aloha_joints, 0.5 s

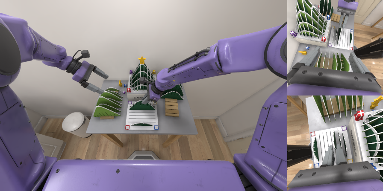R joints 149 -1 24 114 40 -34 93, 432 -3 1015, 0 48 -88, 100 0 0, 13. L joints 156 -12 -24 109 88 -98 74, 461 213 1133, 0 -65 -76, -100 0 0, 94. Torso joints 796. Base. Head 0 54. Camera 123 1 1502, 58 0 -81, 1 -100 0
[2.716, -0.210, -0.427, 1.902, 1.530, -1.714, 1.287, 1.00, 2.594, -0.012, 0.422, 1.996, 0.695, -0.602, 1.616, 0.13, 0.796, 0.000, 0.000, 0.000, 0.006, 0.951]

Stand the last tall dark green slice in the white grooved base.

[2.712, -0.210, -0.425, 1.897, 1.531, -1.713, 1.290, 1.00, 2.750, 0.053, 0.328, 1.938, 0.683, -0.860, 1.758, 0.13, 0.796, 0.000, 0.000, 0.000, 0.008, 0.949]
